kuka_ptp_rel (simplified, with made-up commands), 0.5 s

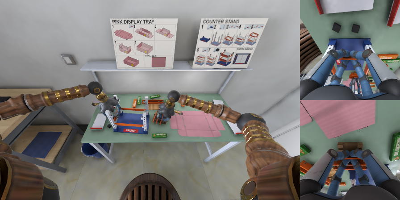R joints 48 66 -98 112 66 -81 -50, 612 -107 28, 6 17 -98, -43 90 13, 8, tips 0 -13 178, 13 -1 178, -2 15 179, -15 2 179. L joints 65 86 -103 116 89 -71 -89, 587 274 104, -1 -21 -98, 76 63 -14, 7, tips 0 13 178, 13 0 178, -1 -14 178, -13 -1 178. Torso joints 319. Base. Head 0 46. Camera 117 1 765, 69 0 -72, 0 -100 0

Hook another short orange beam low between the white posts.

R: GRIP(0.0)
R: SET_middle({middle_x 1.3, middle_y 0.0, middle_z -0.7})
R: SET_ring({ring_x -0.5, ring_y -1.3, ring_z -0.3})
L: PTP_REL {A1 -0.08, A2 -0.19, A3 -0.16, A4 -0.12, A5 -0.22, A6 0.07, A7 0.00}
L: GRIP(0.0)
L: SET_thumb({thumb_x 1.5, thumb_y 5.3, thumb_z 3.2})
L: SET_index({index_x 6.2, index_y 6.1, index_z 4.2})
L: SET_middle({middle_x -6.1, middle_y -6.5, middle_z 4.4})
L: SET_ring({ring_x -7.7, ring_y -4.9, ring_z 5.6})
